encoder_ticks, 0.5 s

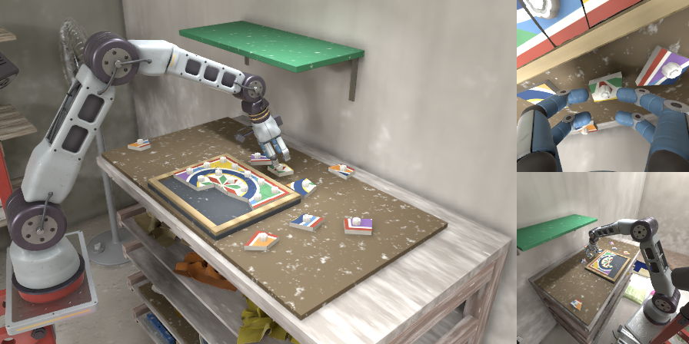R joints -6 28 88 -7 43 -73, 996 50 63, 37 -5 -93, 12 99 0, 34, tips 18 -25 131, 18 25 130, -18 25 131, -18 -25 131. Torso joints 255. Base. Camera 404 -1126 712, 36 81 -47, 91 -41 0
1979,2362,3049,1966,2542,1219,34,18,-25,131,18,25,130,-18,25,131,-18,-25,131,255,0,0,2048

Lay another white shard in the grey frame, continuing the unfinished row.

1978,2409,2979,1955,2572,1250,35,18,-26,131,18,25,130,-18,25,131,-18,-24,131,255,0,0,2048
